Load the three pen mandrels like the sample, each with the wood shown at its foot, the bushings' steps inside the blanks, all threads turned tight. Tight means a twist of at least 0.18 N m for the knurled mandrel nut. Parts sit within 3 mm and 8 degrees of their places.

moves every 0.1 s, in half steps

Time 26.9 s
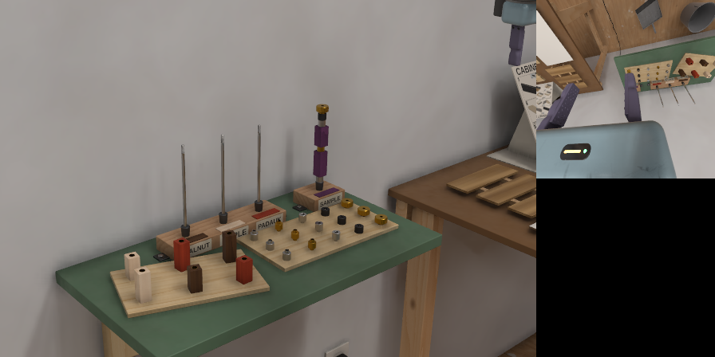C523 R596579553500600500423500436072e609549475

hold
B500505500
B500518500
B500533500
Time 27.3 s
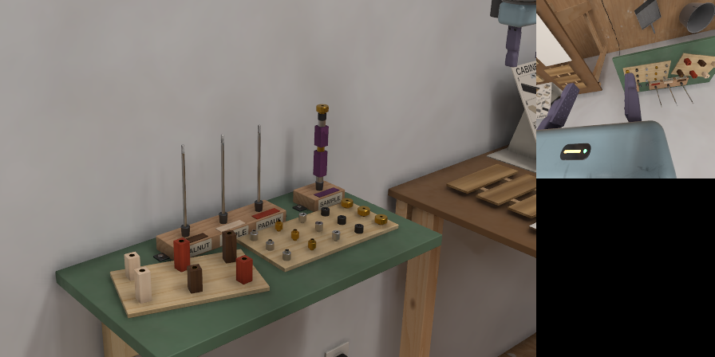C523 R593579550500600500423500436072e606549473

B500540500
B500536500
B500523499
hold
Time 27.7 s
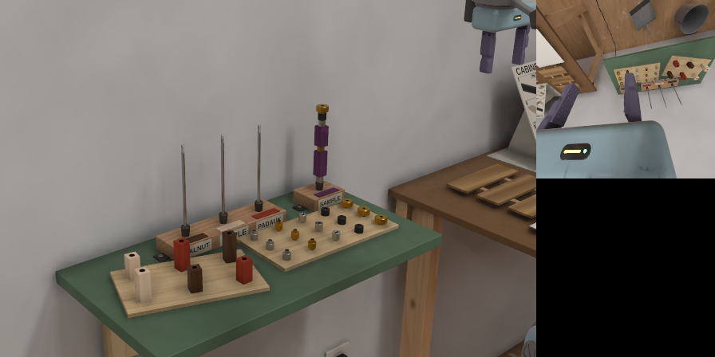C523 R582579541500600501423501437072e595549463

hold
hold
hold
hold
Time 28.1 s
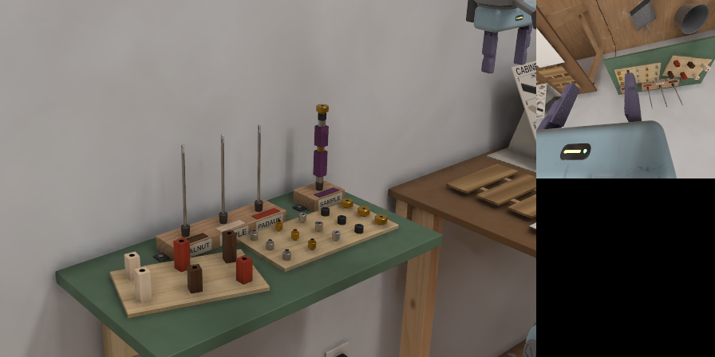C523 R583579542500600500423500437072e595549464

hold
hold
R487514506503498503460
R471532513505496506460
R455550519508494509460
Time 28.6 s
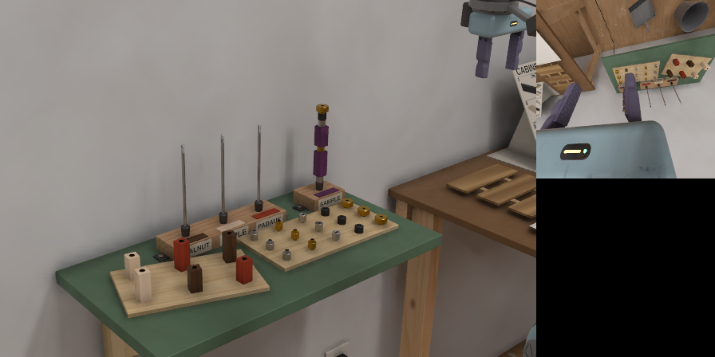C523 R580583543498600502424500435062e595549464

R444562524511494509460
R438568527512492511468
R436568528514492512500
R436570528515492514500
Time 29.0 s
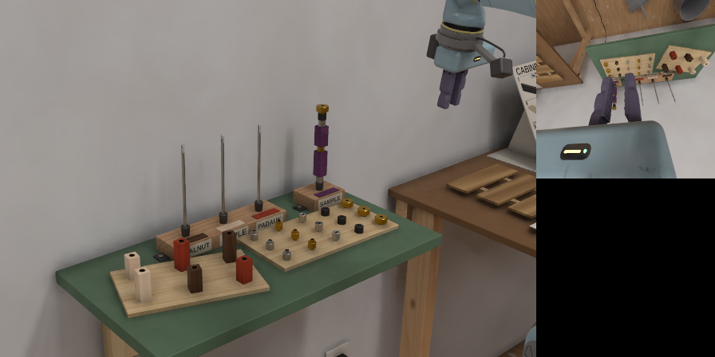C523 R567597549490599510428500431017e594549465

R436570528514492512500
R438568527512494513500
R436570528512492513500
R438568527512492513500
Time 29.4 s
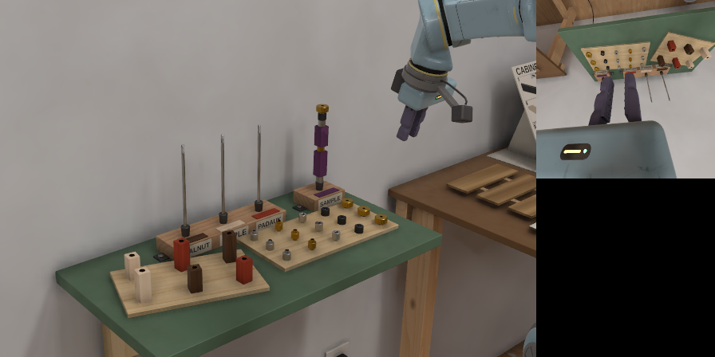C523 R553612555480596518432500427017e592549471

R436570528512492513500
R436570528512492513500
R436570528512492513500
R436570528512492513500
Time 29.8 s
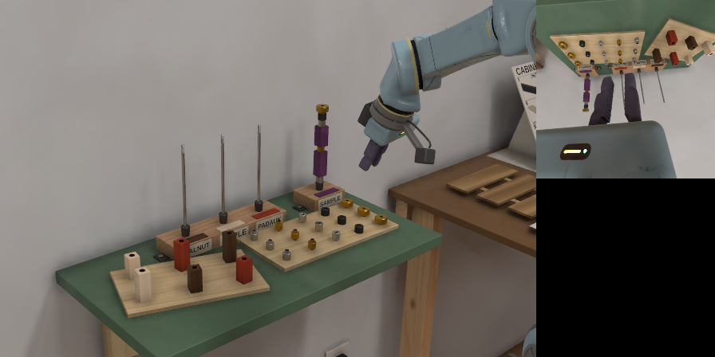C523 R539628561469592525437500423017e589552481

R438570527512492513500
R436570528511492515500
R436570528511492515500
R439568528512492513500
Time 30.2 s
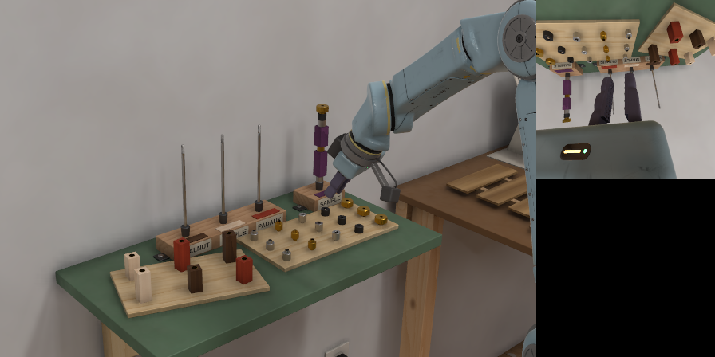C523 R525643567458586529442499419017e585557494

R436572528511492515500
R438570529511492515500
R442564528511492515500
R454550520508494512500
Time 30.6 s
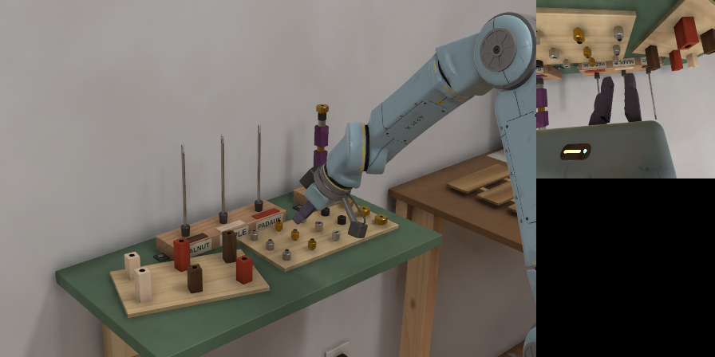C523 R512658573448579533447500415017e583566512

R468536515505496509500
R483518508
R493508504
R496502501501500501500
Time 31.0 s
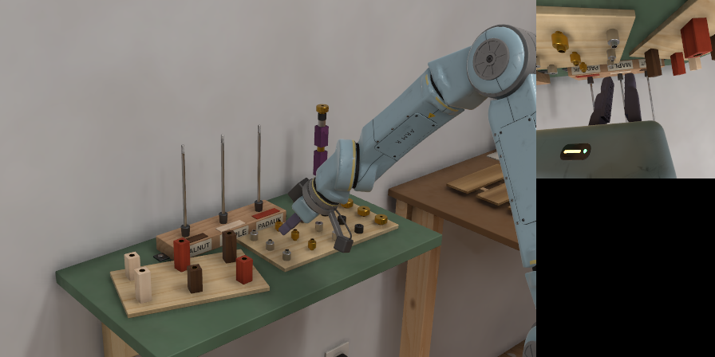C523 R507663575444576534448500414017e583571519

hold
hold
hold
R500522500
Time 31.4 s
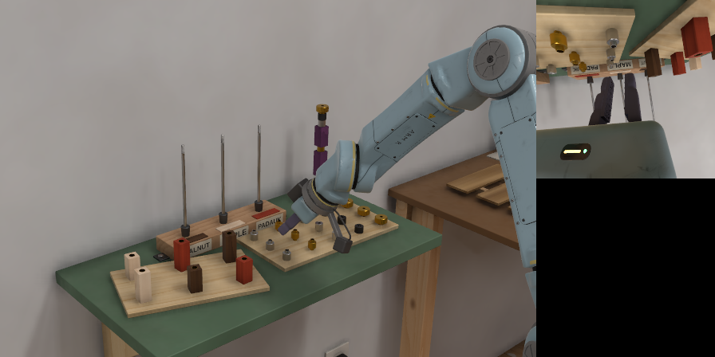C523 R507663576444575534448500414017e584572519

R500542503
R501546504
R503540503
R503526503
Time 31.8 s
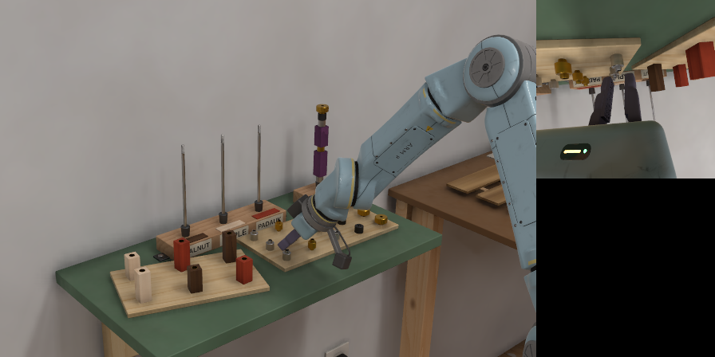C523 R507672576444575534448500414017e584577526

R503512503
R501504501
hold
R499502501501500499491
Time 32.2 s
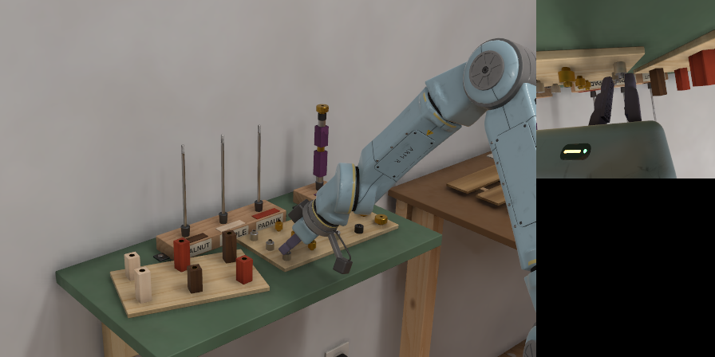C523 R508674577444575534448500414017e585578527

hold
R500502500500500500500
hold
R500500500
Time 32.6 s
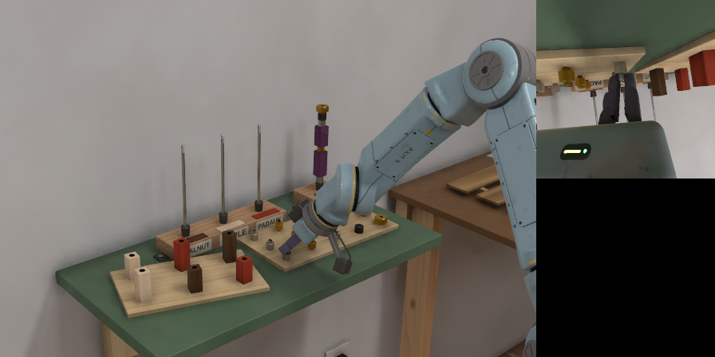C523 R508674577444575534448501414008e584578527

R500488500
R499470501
R497442506500502500500
R496422514500504500500
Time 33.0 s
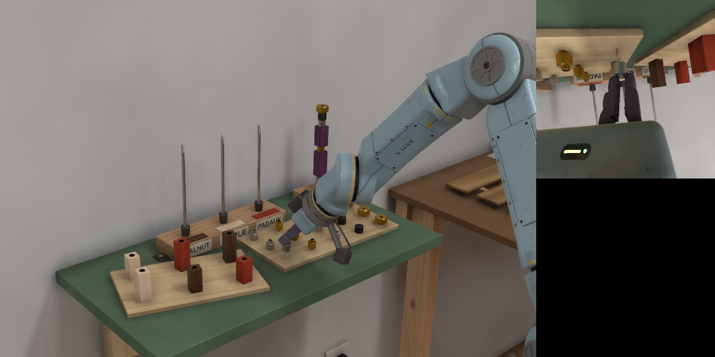C523 R507667577444575535448501415008e584574522

R494416532500508500500
R490416552500514500500
R487418560500516500500
R485418564500518500500
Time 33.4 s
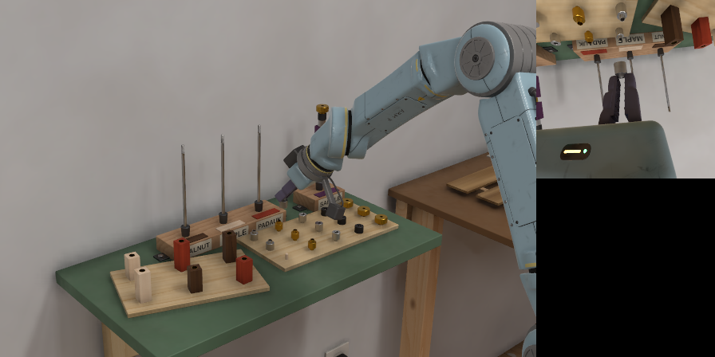C523 R506649587447575539440500420008e576568513

R485422564500518500500
R485422564500518500500
R487422566500518500500
R484424566501518499500
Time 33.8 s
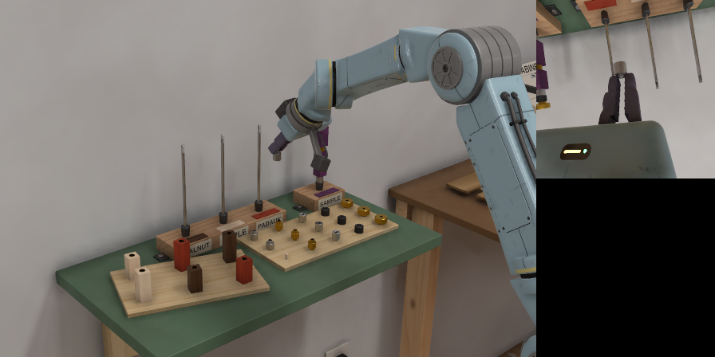C523 R503631601453575546430500429008e567570511

R477438567501516499500
R471454566501512501500
R470474559501508501500
R472490544
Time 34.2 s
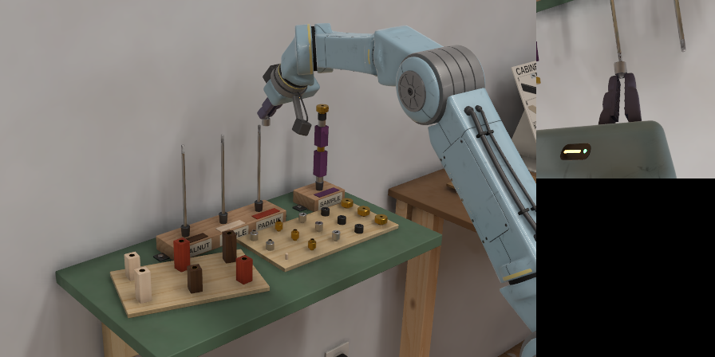C523 R497620615458575550423500436008e558579518

R479500527
R489502515
R497500506
hold
